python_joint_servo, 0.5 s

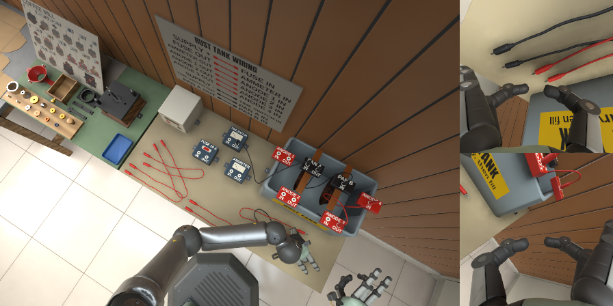R joints 30 63 -74 126 22 -41 74, 555 -174 991, 86 29 -42, 48 -19 85, 23, tips 0 -21 129, 23 103 129, 0 19 130, -23 102 129. L joints 26 13 -44 88 -57 -61 -12, 527 -22 814, 32 -24 -92, 44 89 -8, 22, tips 0 20 129, 23 -100 131, 0 -19 131, -23 -102 129. Torso joints 821. Base. Camera 372 214 1969, 18 19 -96, 71 -71 -1
right.servo_j([0.523, 1.101, -1.286, 2.206, 0.376, -0.709, 1.297])
right.gripper.move(0.023)
right.move_thumb(0.000, -0.021, 0.129)
right.move_index(0.023, 0.103, 0.129)
right.move_middle(0.000, 0.019, 0.130)
right.move_ring(-0.023, 0.102, 0.129)
left.servo_j([0.453, 0.224, -0.771, 1.544, -1.001, -1.071, -0.204])
left.gripper.move(0.022)
left.move_thumb(0.000, 0.020, 0.129)
left.move_index(0.023, -0.100, 0.131)
left.move_middle(0.000, -0.019, 0.131)
left.move_ring(-0.023, -0.102, 0.129)
torso.move(0.821)
base.move(0.000, 0.000, 0.000)

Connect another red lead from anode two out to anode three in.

right.servo_j([0.522, 1.102, -1.287, 2.205, 0.380, -0.706, 1.292])
right.move_thumb(0.000, -0.022, 0.129)
right.move_index(0.023, 0.104, 0.129)
left.servo_j([0.465, 0.245, -0.822, 1.496, -0.902, -1.009, -0.280])
left.move_thumb(0.000, 0.021, 0.129)
left.move_index(0.023, -0.103, 0.128)
